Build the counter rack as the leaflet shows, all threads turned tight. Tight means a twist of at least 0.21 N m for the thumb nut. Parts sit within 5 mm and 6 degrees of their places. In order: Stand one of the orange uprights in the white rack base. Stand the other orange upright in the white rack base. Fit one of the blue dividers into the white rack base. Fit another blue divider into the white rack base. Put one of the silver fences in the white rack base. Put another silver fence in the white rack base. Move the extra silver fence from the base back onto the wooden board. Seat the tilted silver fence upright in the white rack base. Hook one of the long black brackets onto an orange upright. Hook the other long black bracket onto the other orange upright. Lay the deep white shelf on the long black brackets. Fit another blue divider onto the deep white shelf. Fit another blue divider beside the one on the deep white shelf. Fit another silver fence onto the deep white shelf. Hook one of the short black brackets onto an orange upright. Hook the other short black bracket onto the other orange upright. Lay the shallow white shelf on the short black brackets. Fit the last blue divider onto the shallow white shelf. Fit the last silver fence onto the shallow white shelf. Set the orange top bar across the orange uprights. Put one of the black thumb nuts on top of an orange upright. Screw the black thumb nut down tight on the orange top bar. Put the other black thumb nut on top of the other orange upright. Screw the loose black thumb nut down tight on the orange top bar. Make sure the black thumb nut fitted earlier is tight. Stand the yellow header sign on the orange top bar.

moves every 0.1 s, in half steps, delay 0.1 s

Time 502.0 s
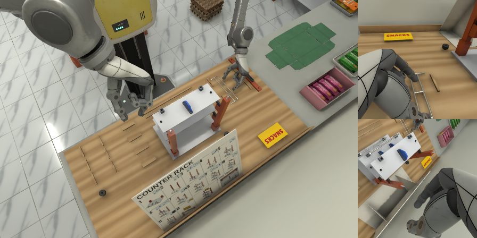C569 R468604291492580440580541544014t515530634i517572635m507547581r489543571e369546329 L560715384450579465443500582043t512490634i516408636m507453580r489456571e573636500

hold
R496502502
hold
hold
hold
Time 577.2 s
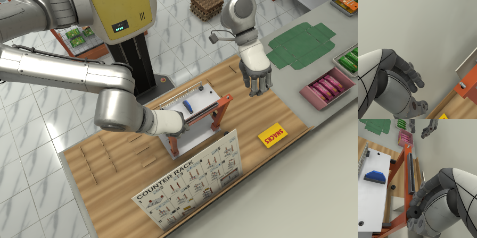C569 R489642293499600501600501504020t516532634i526568635m506569635r489546561e384563313 L554637327523595480469527591024t515470634i525430635m507430636r488429632e568566439

R500498502498530500500t500512496
R500498502498524500500t500512496e549444548
R500498502498524500500t500513496
R498496500498524500500t500512497e562448557
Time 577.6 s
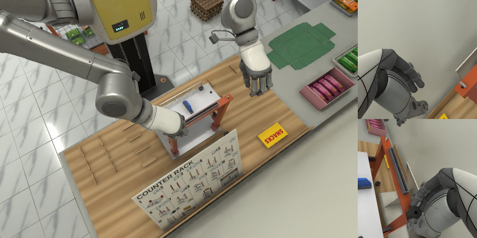C569 R489642294500600501597500477020t516532634i526568635m506568635r489547560e391547324 L555638327523595480469527591024t515470634i525430635m507430636r488429632e568566439

R498496502498524500500t499509498i499495499m501498499e531476528
R498498504500524500500t499508498
R495502506502542500500t499509498e457542453
R496500502500572500500t499511497e457564437
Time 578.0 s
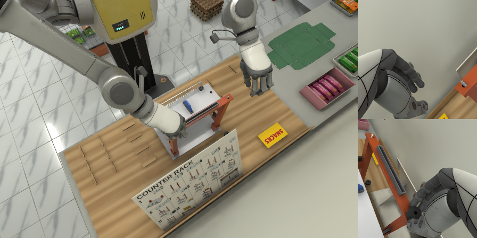C569 R489642294500600500592500460021t515531634i526568635m507568635r489547560e397541331 L555637327523595480469527591024t515470634i525430635m507430636r488429632e568566439

R498498500498594498500t499512497i499494498m500497499e485568438
R500496500498602498500t499513497m500496499e530544463
R500498502500604500500t499513497
R502498504500604502500t499513496
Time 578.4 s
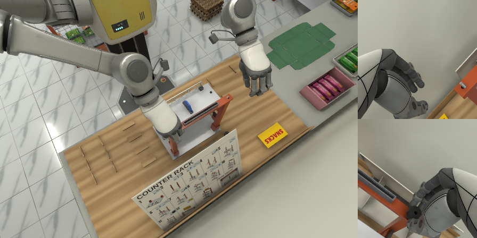C569 R488642293501600500560500420020t516532634i526568635m507569635r489547560e393552320 L554637327523595480469527591024t515470634i525430635m507430636r488429632e568566439

R502498504500602502500t499513496e610484539
R500498504500602502500t499513496
R498496504500602502500t499512496
R498498502500602502500t499512496e603516532
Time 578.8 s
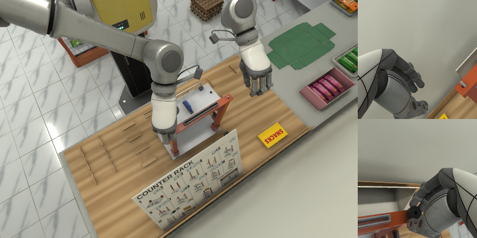C569 R489642293501600500480500402020t516532634i526568635m507569635r489547560e413550326 L555638327523595480469527591024t515470634i525430635m507430636r488429632e568566439

R498498502500602502500t499512496
R498496504502602502500t499512497
R497498506502592502500t499512497e578536519
R498498504502572500500t499512497
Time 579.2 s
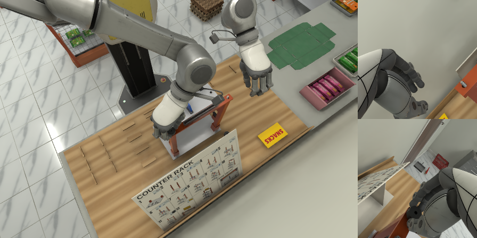C569 R489642293500600499419500441020t516532634i526568635m507569635r489547560e431554331 L555638327523595480469527591024t515470634i525430635m507430636r488429632e568566439

R500496504500546500500t499512497
Rt499512497i498493498
R498498504502506500500t499511497
Rt499511497
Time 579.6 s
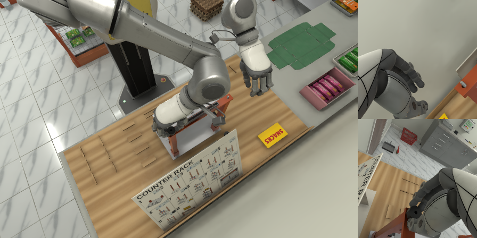C569 R489642293500600499404499474020t516533634i526568635m507569635r489547560e439558333 L555638327523595480469527591024t515470634i525430635m507430636r488429632e568566439

Rt499512497
Rt499512497
Rt499506499i499496499m500497499
R496498502500502500500t500499500i500499500m500499500
R496498502500492500500i500501500m500501500
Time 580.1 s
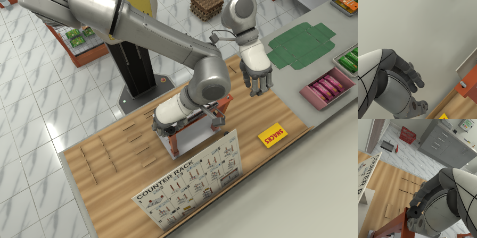C569 R489642294500600500403500475021t516532634i526568635m507569635r489547560e439558333 L555637327523595480469527591024t515470634i525430635m507430636r488429632e568566439

R496498500500470500500
R496498500500440500500t500500499i500501500m500502500e473476503
R496498502500414500500t500499500i500501500
R496498504500398500500t499496500i500504500m500505500
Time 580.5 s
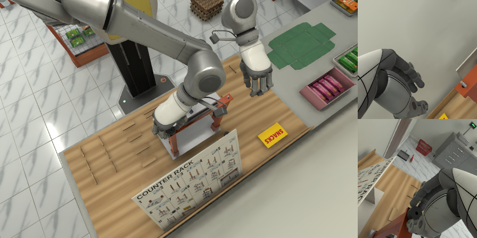C569 R489642293499600500411499454024t515531634i526570636m507571635r489547560e436555333 L555638327523595480469527591024t515470634i525430635m507430636r488429632e568566439

R496496502500392498500t499496500i500504500m500504500
R496498500500390498500t500497500i500504500m500502500r500499502e407480471
R496500502500390498500r500498505
R496500504500392498500r500497507
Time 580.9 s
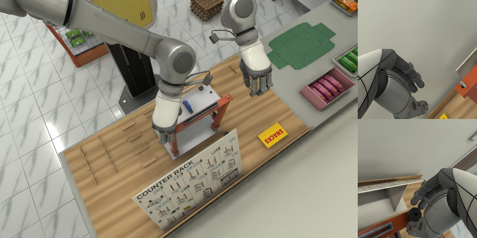C569 R489642293499600500477499403032t515527634i526574636m507575635r489546561e419548330 L555637327523595480469527591024t515470634i525430635m507430636r488429632e568566439

R496500502500392498500r500498507e389522453
R496500502502392498500r500499505
R496500502502390498500r500500504e404534463
R496498500500398498500e419540465
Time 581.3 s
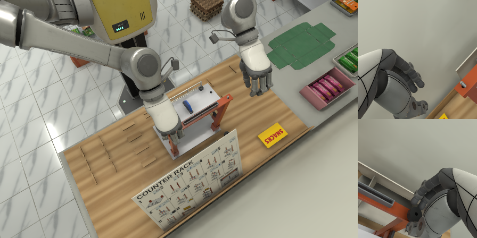C569 R489642294499600500553501415032t515526634i526575636m507575635r489543569e397551322 L555637327523595480469527591024t515470634i525430635m507430636r488429632e568566439

R496498500500410498500e443538471
R496498500502418498500
R498498500502424498500e480534478
R500496500500428498500e475574455
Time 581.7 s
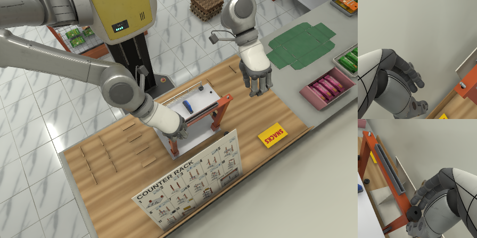C569 R488642294499600500591501459032t515526634i526575636m507575635r489544571e384557317 L554637327523595480469527591024t515470634i525430635m507430636r488429632e568566439

R500500502500428498500e479606441
R496500500502418500500e495628437
R496500500502406500500
R496500502502396500500
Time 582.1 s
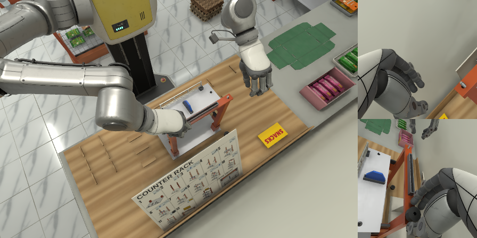C569 R489642293500600499598500522032t515526634i526575636m507575635r489544571e380575307 L555637327523595480469527591024t515470634i525430635m507430636r488429632e568566439

R499498506502392500500
R501498506502390502500e608556488
R502500504500390502500
R500500504500392502500
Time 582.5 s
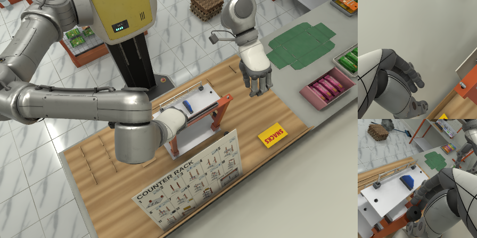C569 R488642293501600500562499579032t515526634i526575636m507575635r489544571e393591301 L554637327523595480469527591024t515470634i525430635m507430636r488429632e568566439

R498500504500392504500e630514523
R498500502500404504500
R500498504498426504500e592500527
R498500504498446504500
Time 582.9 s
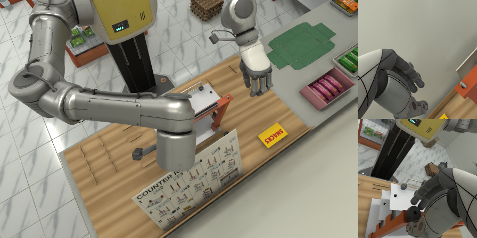C569 R489642293502600502485499599032t515526634i526575636m507575635r489544571e416595304 L555638327523595480469527591024t515470634i525430635m507430636r488429632e568566439

R496498502498462504500e548484524
R494500499498478504500
Re519488512
hold
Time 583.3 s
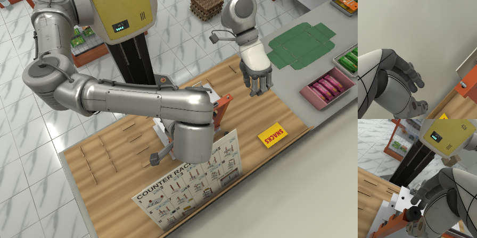C569 R489642294500600501462499592032t515526634i526575636m507575635r489544571e424593307 L555637327523595480469527591024t515470634i525430635m507430636r488429632e568566439

R498498502498500500500
hold
Ri499499500m500499500
Rt501503500i499495500m500496500
R496498502t501505500i500494500m500495500
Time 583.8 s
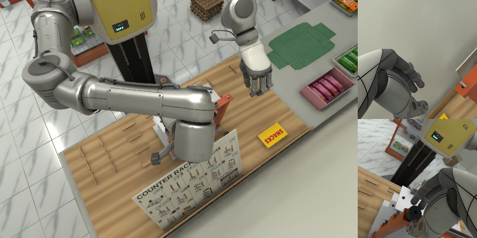C569 R489642293500600500461500592032t515526634i526575636m507574635r489544571e425592308 L555637327523595480469527591024t515470634i525430635m507430636r488429632e568566439

Ri500494500m500495500
Rt501504500m500495500
Ri500499500m500494500
R498498502500502500500t500501500i500497499m500499499
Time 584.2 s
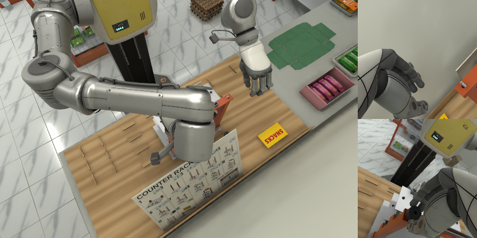C569 R489642294500600500461500592022t515531634i526570636m507569636r489544571e425592308 L555637327523595480469527591024t515470634i525430635m507430636r488429632e568566439

Rt500506498i499495498m499498498r500500499
R496500502500502500500t501511497i499493498m499496497r500500497
R496500502500514500500t501508498
R498498502500532500500t500508498m500496499r500500497
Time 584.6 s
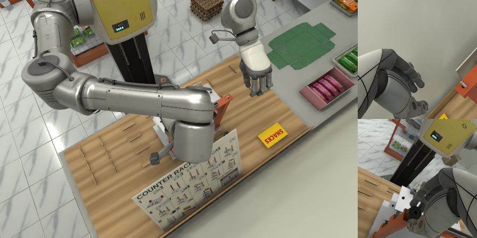C569 R489642294500600500463500593021t515532634i526569635m506568635r489544569e424592308 L555638327523595480469527591024t515470634i525430635m507430636r488429632e568566439

R498498502500556498500t500508498r500500497e463498486
R496498502500580498500t500508498r500500497
R494498501500596498500t500509498r500500497e412484478
R496498500500602498500t500511497i499493498r500501497
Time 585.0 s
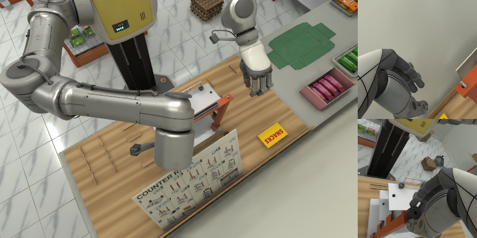C569 R489642294499600500500500600020t515531634i526569636m507567635r489544566e415591305 L555638327523595480469527591024t515470634i525430635m507430636r488429632e568566439

R496498502500604498500t501512497m500495498r500501497e400468493
R496498502500604498500t500512497r500501497
R496498502500604498500t500512497e414446514
R498498502500602496500t500512497i498493498r500501498
